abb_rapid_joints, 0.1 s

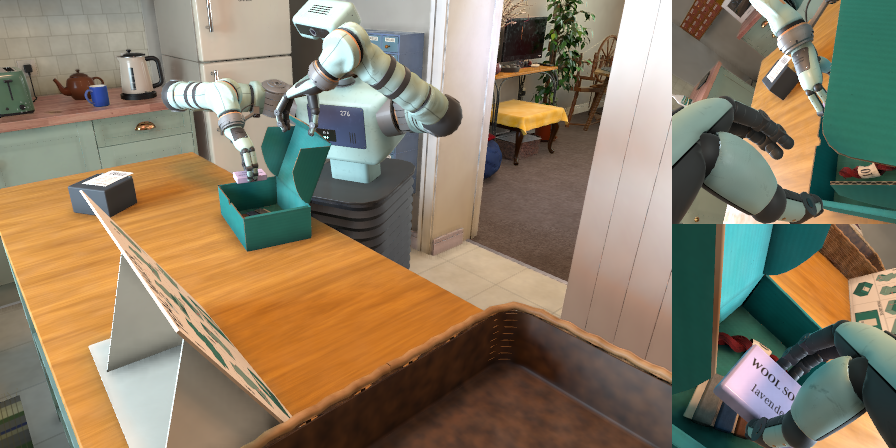R joints 96 60 -63 111 108 -72 45, 502 -48 119, -5 4 -100, 62 78 0, 45, tips 13 11 104, 18 68 105, 3 68 105. L joints 98 56 -41 75 151 -109 -1, 558 136 263, 3 -10 -99, -8 99 -10, 44, tips 13 -11 105, 18 -67 105, 4 -68 105. Torso joints 175. Base. Camera 1465 700 522, -81 -42 -41, -46 89 -1
T_ROB_R: MoveAbsJ [96.0,60.3,-63.3,111.4,108.1,-72.1,45.2], vmax, fine, tool0;
T_ROB_R: g_MoveTo 45.2;
T_ROB_R: Set_thumb [12.5,10.6,104.3];
T_ROB_R: Set_index [18.0,68.3,105.3];
T_ROB_R: Set_middle [3.4,68.4,105.3];
T_ROB_L: MoveAbsJ [98.3,56.4,-41.0,74.7,150.5,-108.8,-1.4], vmax, fine, tool0;
T_ROB_L: g_MoveTo 44.2;
T_ROB_L: Set_thumb [12.8,-10.7,104.8];
T_ROB_L: Set_index [17.9,-67.2,105.4];
T_ROB_L: Set_middle [3.6,-67.8,105.5];
Set_torso [175.4];
Set_base [0.0,0.0,0.0];

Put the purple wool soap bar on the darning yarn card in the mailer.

T_ROB_R: MoveAbsJ [96.2,58.5,-63.3,111.0,107.7,-71.6,45.2], vmax, fine, tool0;
T_ROB_R: g_MoveTo 30.5;
T_ROB_R: Set_thumb [13.6,24.9,102.5];
T_ROB_R: Set_index [17.7,58.6,104.4];
T_ROB_R: Set_middle [3.4,62.8,104.4];
T_ROB_L: g_MoveTo 44.4;
T_ROB_L: Set_thumb [12.8,-10.6,104.9];
T_ROB_L: Set_index [17.9,-67.4,105.4];
T_ROB_L: Set_middle [3.7,-67.9,105.5];
Set_base [0.0,0.1,0.0];
